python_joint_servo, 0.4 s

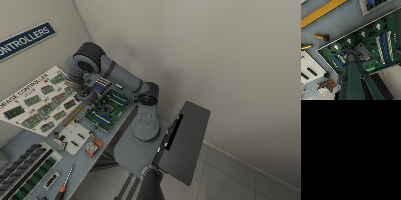R joints 66 -87 41 100 -10 44 -8, 493 3 50, 1 2 -100, 29 -96 -2, 20. Torso joints 790. Base. Camera -27 110 751, 25 -44 -86, -87 -49 0
arm.servo_j([1.143, -1.510, 0.719, 1.739, -0.179, 0.775, -0.147])
arm.gripper.move(0.020)
torso.move(0.790)
base.move(0.000, 0.000, 0.000)

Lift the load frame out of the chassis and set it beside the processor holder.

arm.servo_j([1.148, -1.514, 0.726, 1.741, -0.173, 0.760, -0.145])
